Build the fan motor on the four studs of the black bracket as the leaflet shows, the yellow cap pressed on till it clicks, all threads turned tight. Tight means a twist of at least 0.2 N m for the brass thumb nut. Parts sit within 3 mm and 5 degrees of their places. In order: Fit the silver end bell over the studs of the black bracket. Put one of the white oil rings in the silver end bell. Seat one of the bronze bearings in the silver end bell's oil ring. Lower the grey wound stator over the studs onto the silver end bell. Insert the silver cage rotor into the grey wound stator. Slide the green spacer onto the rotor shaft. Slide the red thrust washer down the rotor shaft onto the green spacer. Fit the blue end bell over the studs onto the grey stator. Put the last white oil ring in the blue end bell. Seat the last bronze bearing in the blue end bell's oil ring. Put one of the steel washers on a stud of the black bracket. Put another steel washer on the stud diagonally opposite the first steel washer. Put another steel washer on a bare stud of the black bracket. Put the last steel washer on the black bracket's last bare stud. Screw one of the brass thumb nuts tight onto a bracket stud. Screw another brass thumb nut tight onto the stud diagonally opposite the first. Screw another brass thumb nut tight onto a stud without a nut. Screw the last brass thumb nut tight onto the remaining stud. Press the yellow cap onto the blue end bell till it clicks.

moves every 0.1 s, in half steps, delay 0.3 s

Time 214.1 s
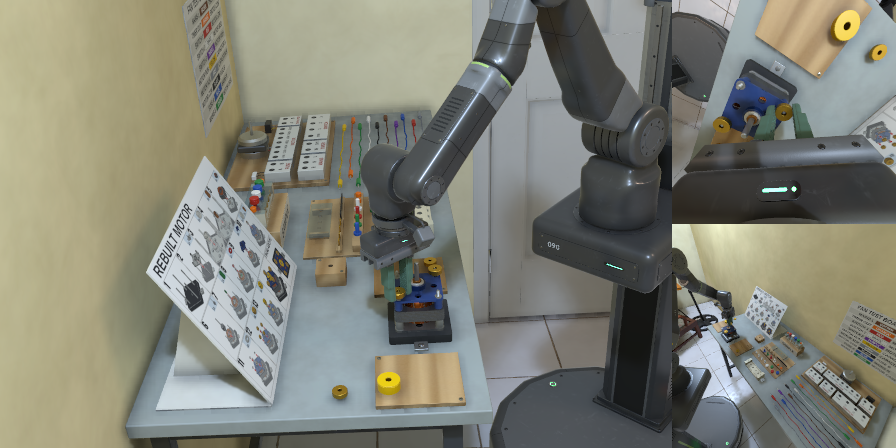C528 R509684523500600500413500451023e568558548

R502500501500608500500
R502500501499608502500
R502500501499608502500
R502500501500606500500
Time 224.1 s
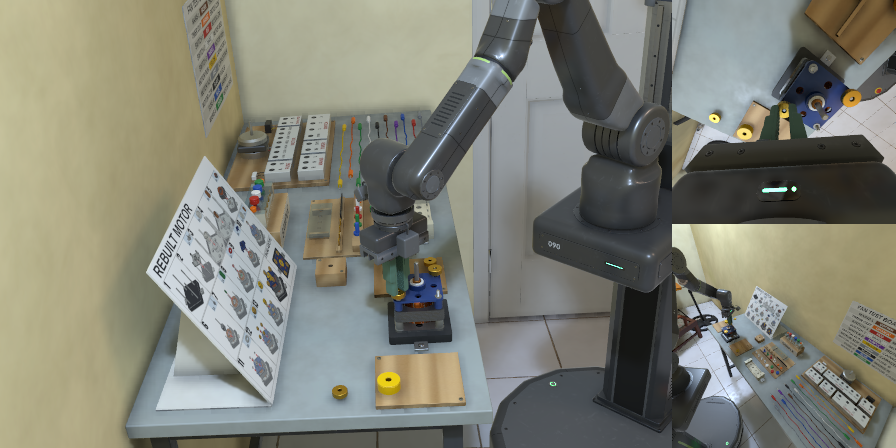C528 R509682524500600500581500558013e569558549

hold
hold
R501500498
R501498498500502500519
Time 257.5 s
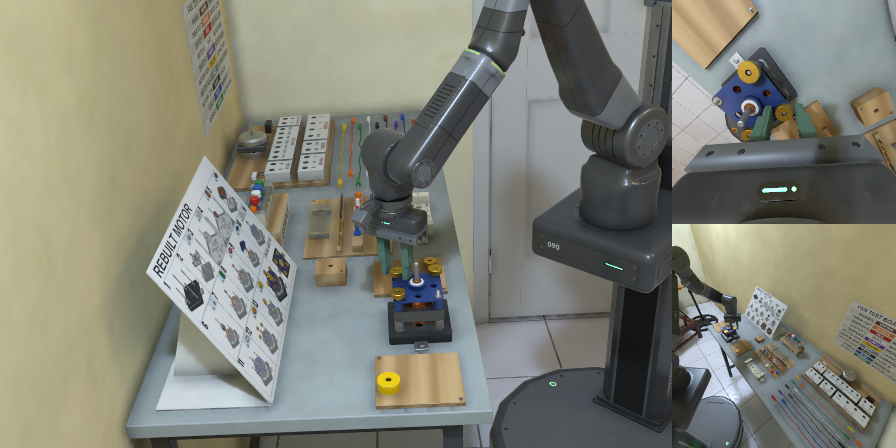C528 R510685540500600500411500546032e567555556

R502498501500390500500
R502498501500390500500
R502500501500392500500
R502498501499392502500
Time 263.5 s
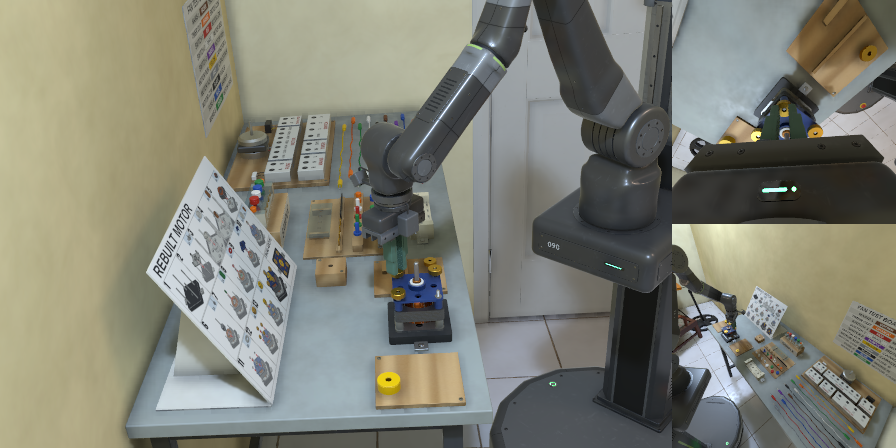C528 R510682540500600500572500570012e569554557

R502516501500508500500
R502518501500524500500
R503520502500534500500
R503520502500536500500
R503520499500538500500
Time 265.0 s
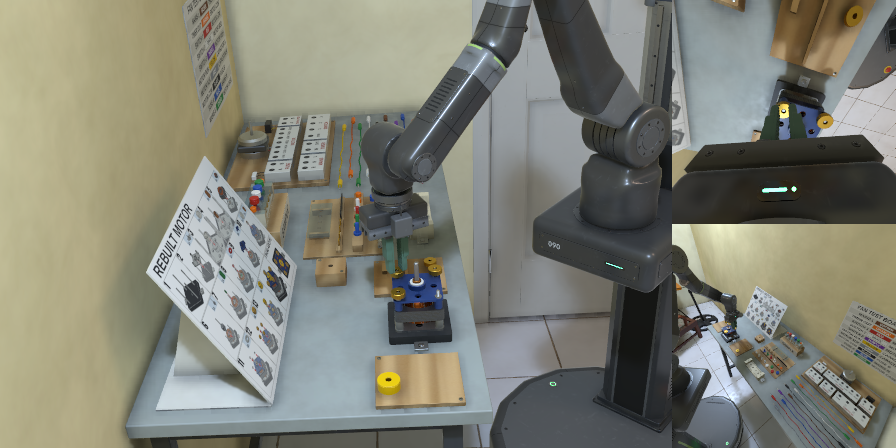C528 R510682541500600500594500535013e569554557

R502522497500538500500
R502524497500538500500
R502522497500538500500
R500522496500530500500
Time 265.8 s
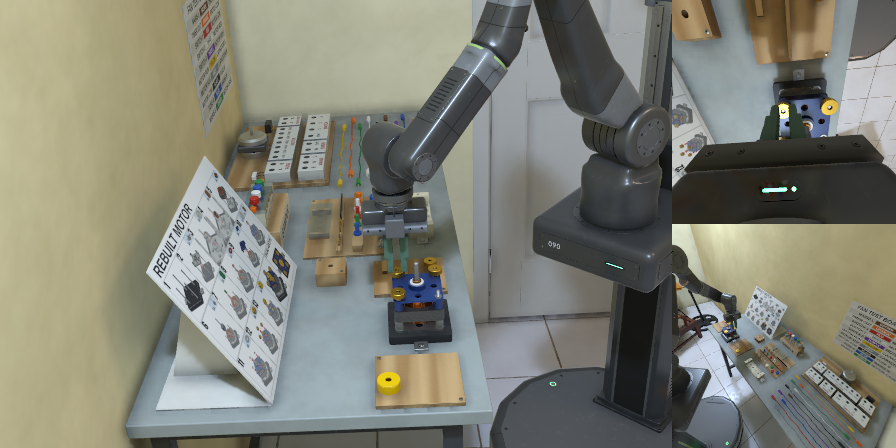C528 R510682541500600500600500495012e569554557

hold
R499522497500504500500
R499522497500518500500
R500522496500532500500
R499522497500538500500
R499522497500538500500
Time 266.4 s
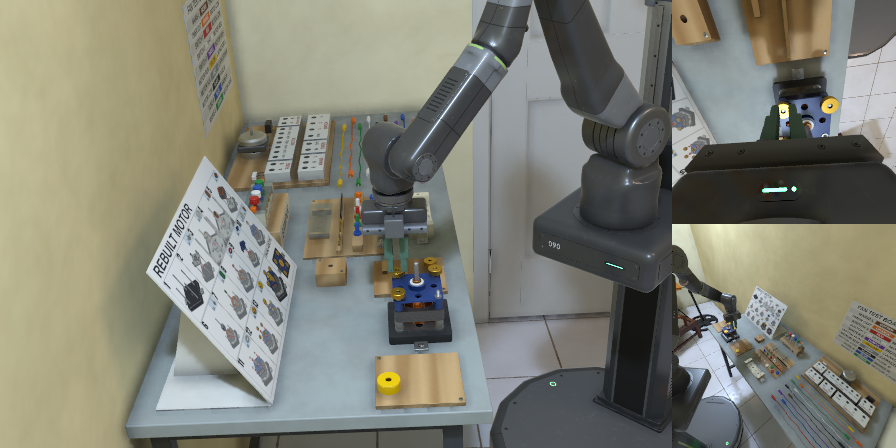C528 R510682541500600500600500493013e569554557

R499522497500538500500
R499522497500536500500
R501522498500524500500
hold
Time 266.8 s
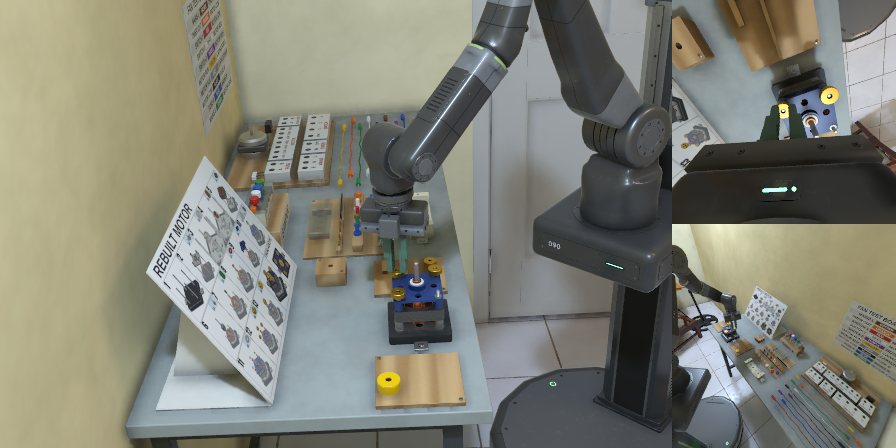C528 R510682541500600500595500469012e569554557

hold
R498500499
R500498500500502500520
R502494501
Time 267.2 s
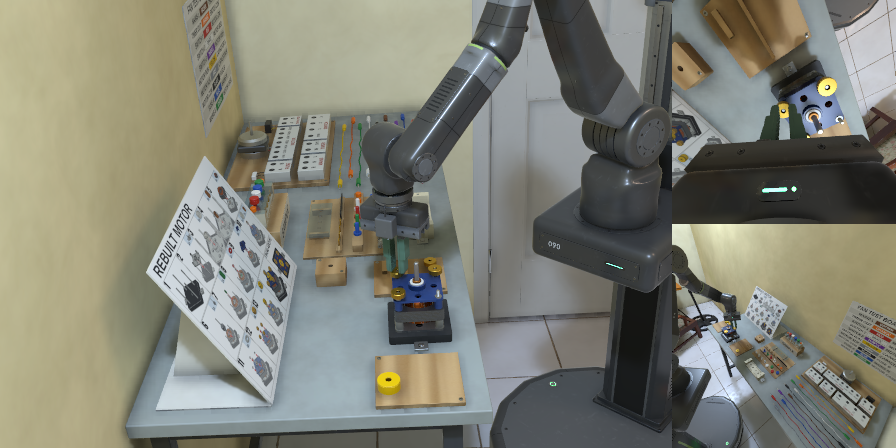C528 R510682541500600500589500454012e569554557

R503490499
hold
R502498501
hold
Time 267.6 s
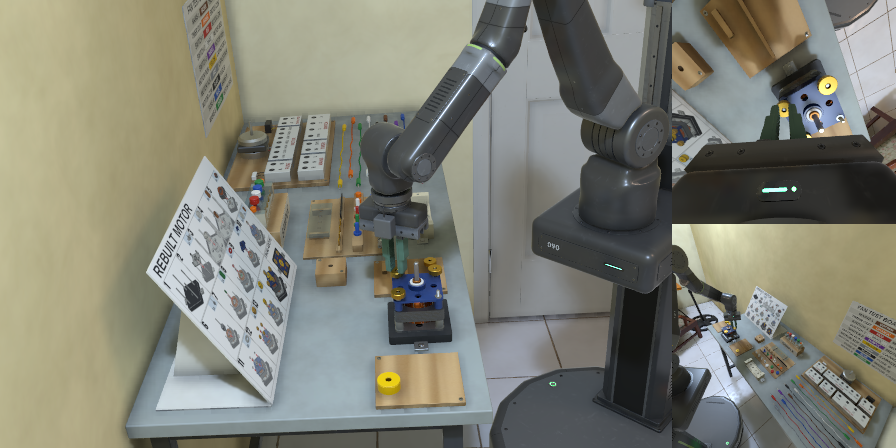C528 R510682540500600500588500453012e569554557

hold
hold
hold
R502476501
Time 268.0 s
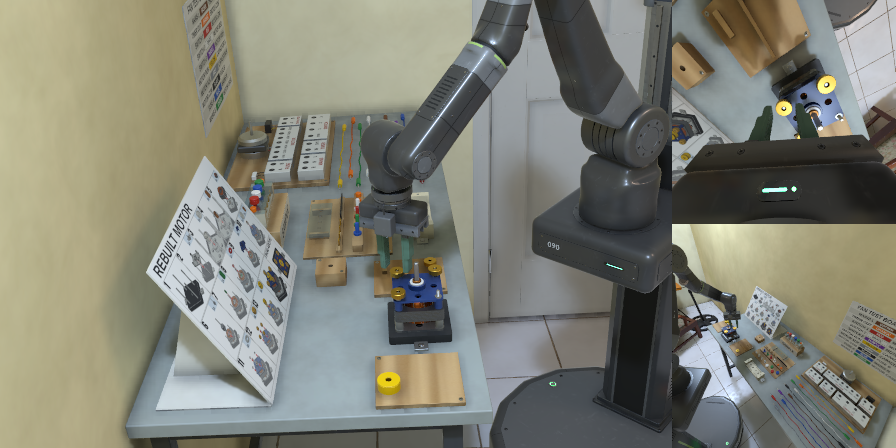C528 R510681540500600500588500453032e570554557

R503454502
R504446505500494500500
R505454507500486500500
R509476517500464500500
R514502524500442500500
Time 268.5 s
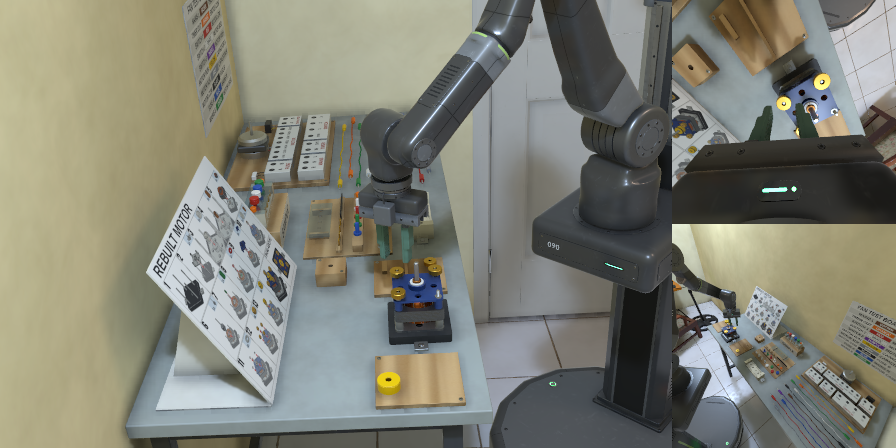C528 R510674541500600500588500453032e573551559

R515516530500434500500
R518522533500432500500
R518522533500430500500
R518522533500428500500
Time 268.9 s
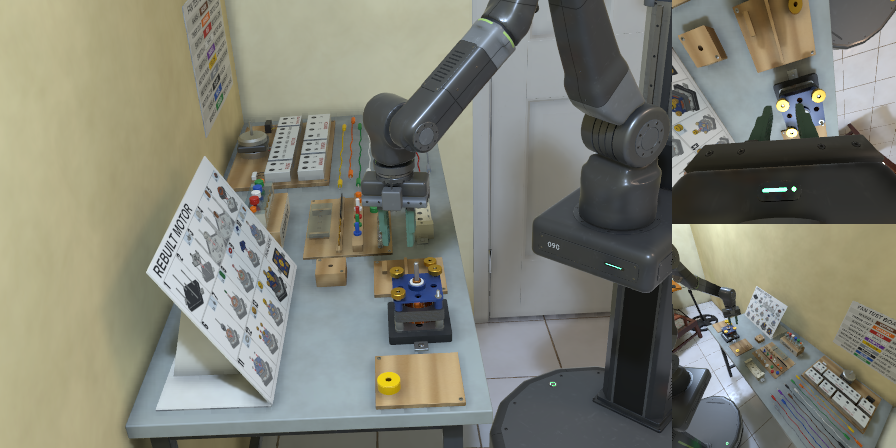C528 R512671545500600500599500485032e576548563

R518524533500430500500
R518524533500430500500
R517522531500430500500
R517522531500430500500
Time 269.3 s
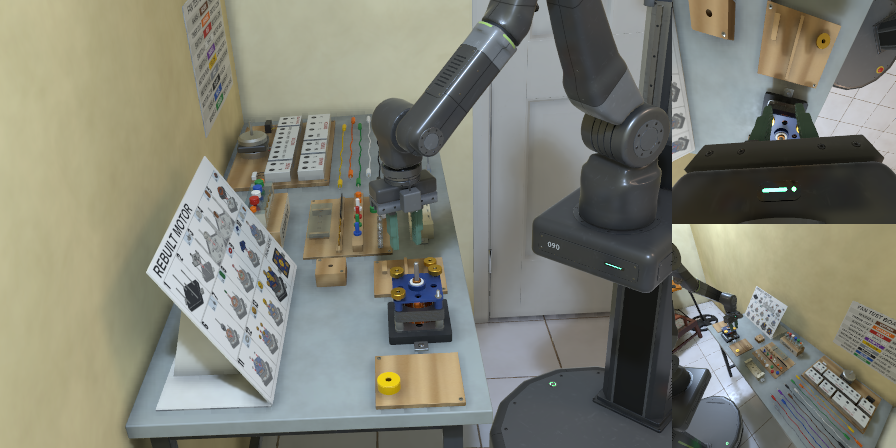C528 R515676552500600500593500538032e576548565

R516524532500430500500
R518524533500428500500
R518522533502428501500
R517522531501430503500
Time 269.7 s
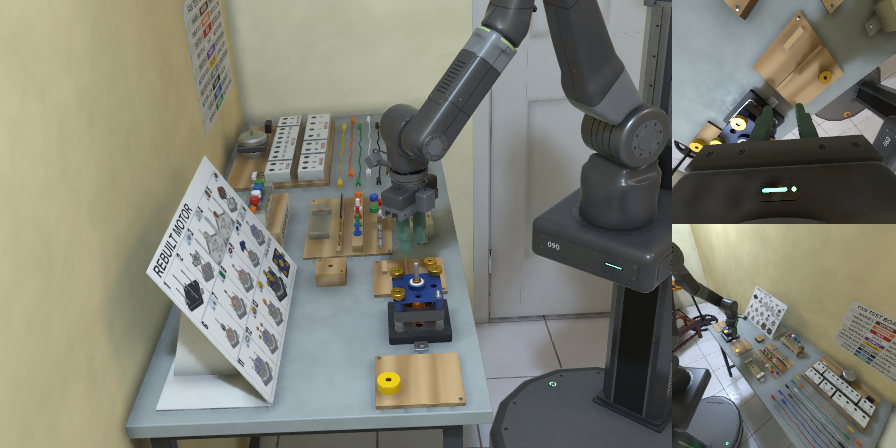C528 R518682559500600500560500580032e574549566

R519522532500430500500
R518522533500430500500
R516524532500430500500
R517522531500430500500
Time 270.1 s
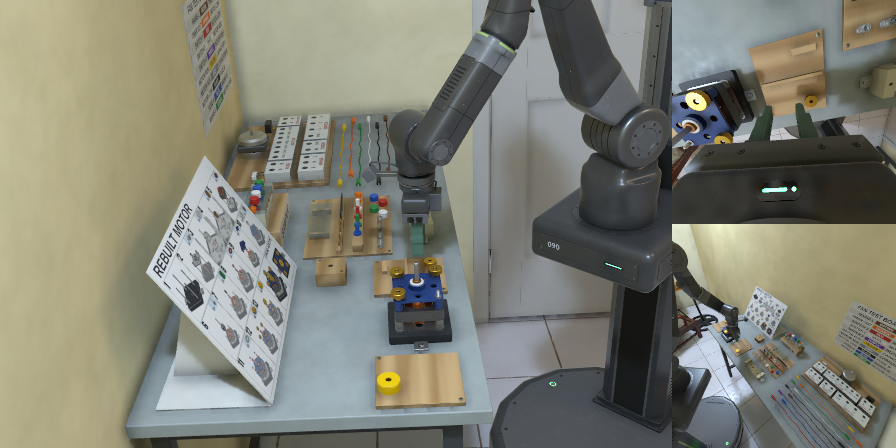C528 R522687566500600500509500600032e571550568

R517522531500432500500
R515520530502438501500
R511514520502452501500
R509508512500468500500
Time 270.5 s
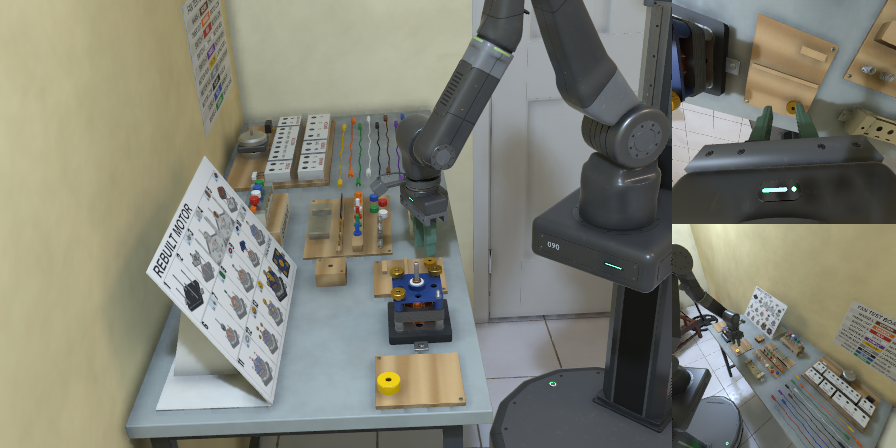C528 R525692573500600499457501590032e568551570

R507504509500484500500
R502502504500494500500
hold
hold
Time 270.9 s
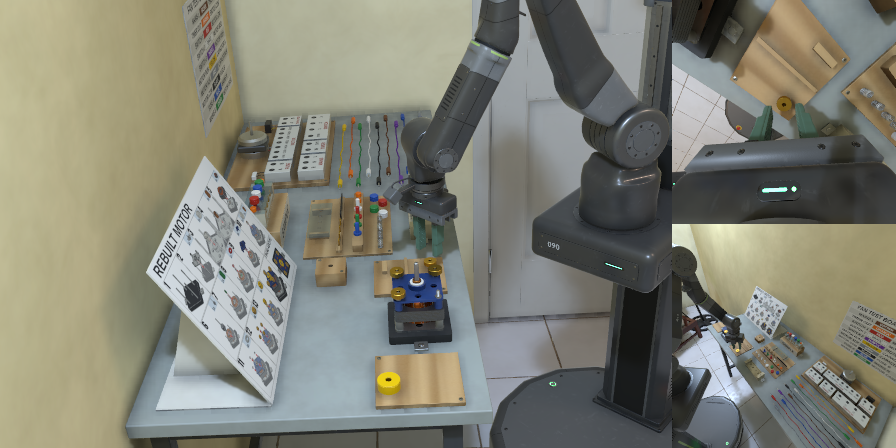C528 R527696578500600500430500572032e565552572

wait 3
R503498499
hold
hold
R503512499
R504526498
R501526498
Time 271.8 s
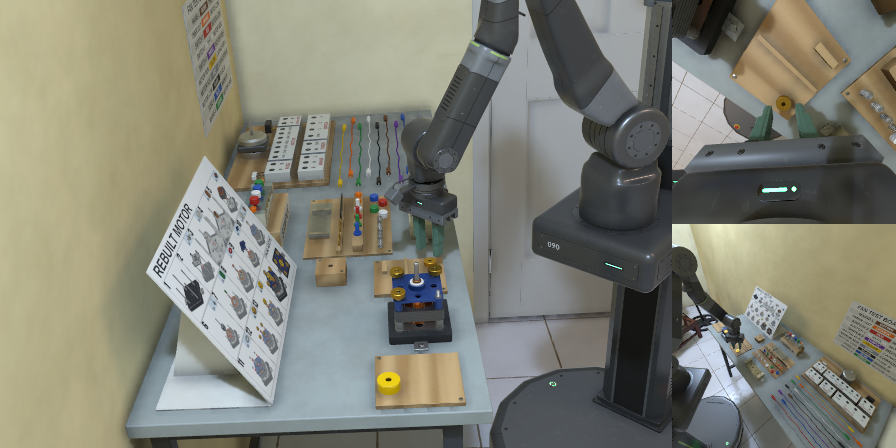C528 R527696578500600500430500571032e565553572

R503518499
R503516499
R502514501
hold
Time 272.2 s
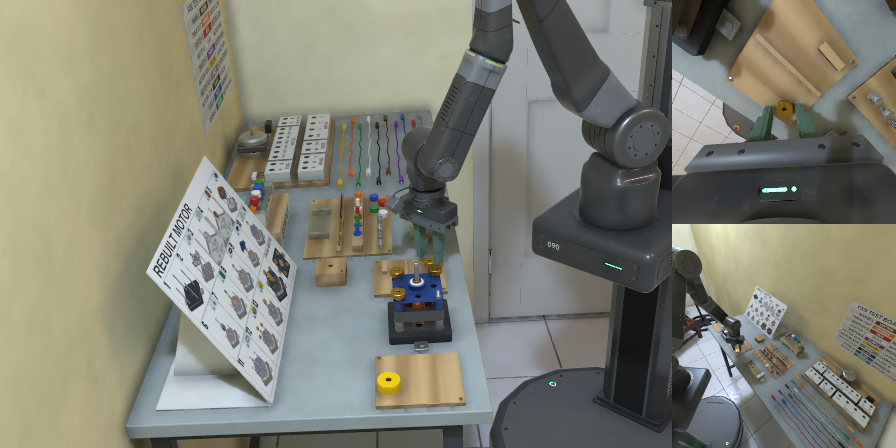C528 R527700577500600500430500571032e561555571

hold
R503500499502498501485
hold
R503498499500500500500
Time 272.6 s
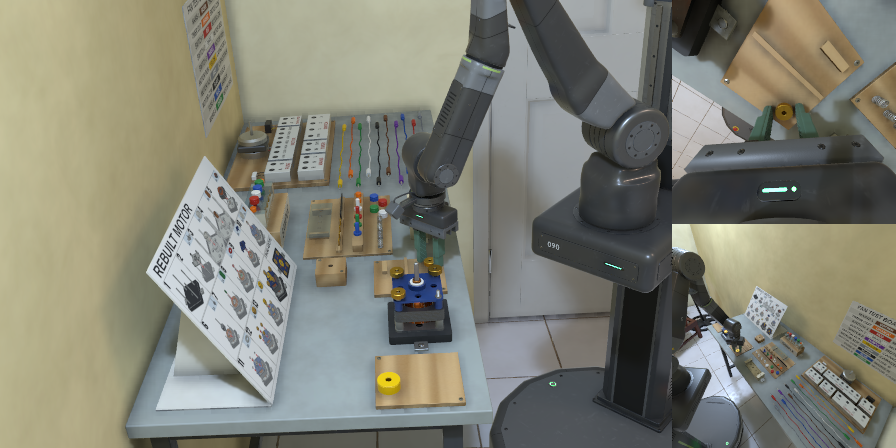C528 R527703578500600500430500571032e559557570

hold
hold
hold
hold
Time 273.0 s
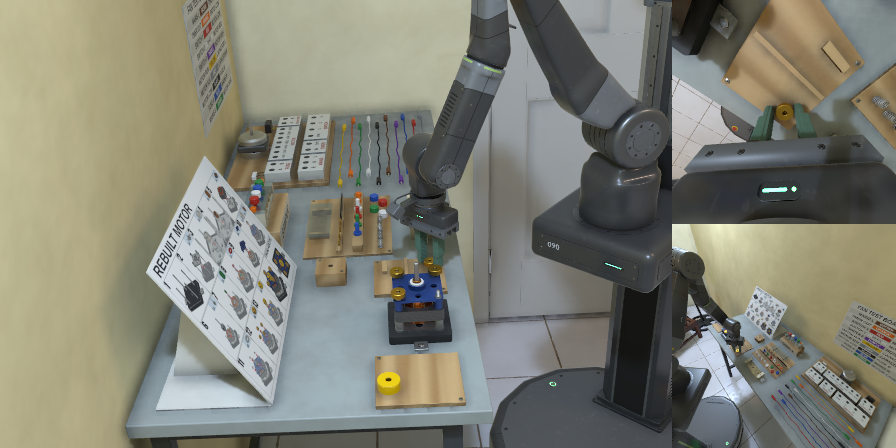C528 R527703577500600500429500570024e559557570

R502500501500500500493
R502500501500500500504
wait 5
R502478497
R501458494500496500500
R503454483499476502500
R503460471500452500500
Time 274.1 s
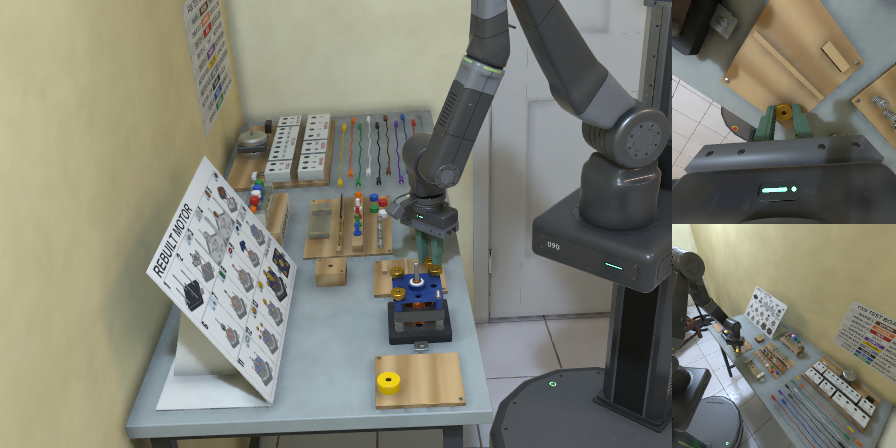C528 R527702577500600500429500571024e559557570

R502462462500440500500
R500464456500434500500
R501464454500432500500
R501462454500432500500
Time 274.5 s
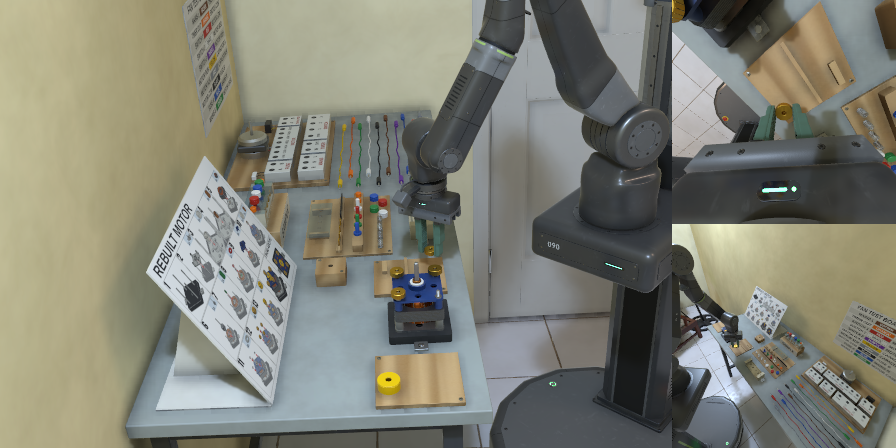C528 R527693573500600500414500551024e567552570

R500462456500432500500
R500464456500434500500
R499464453500434500500
R501464454500432500500
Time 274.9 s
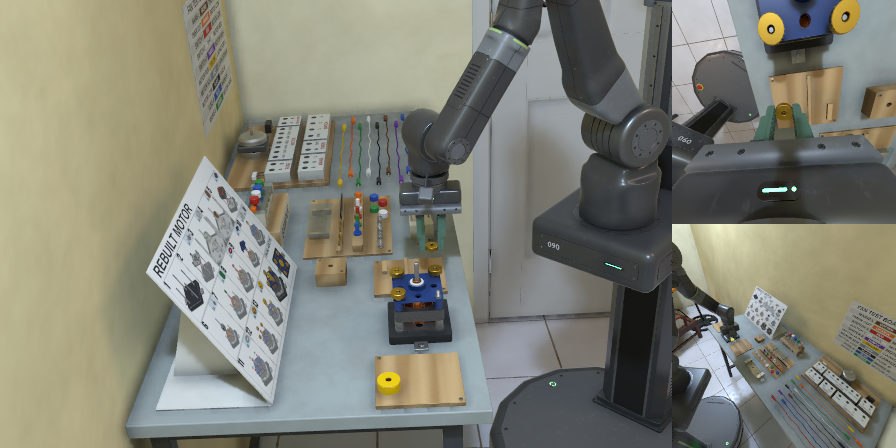C528 R527685563500600500400500500024e575548567

R500466456498432499500
R502468457498432499500
R500468456500432500500
R500470456500432500500
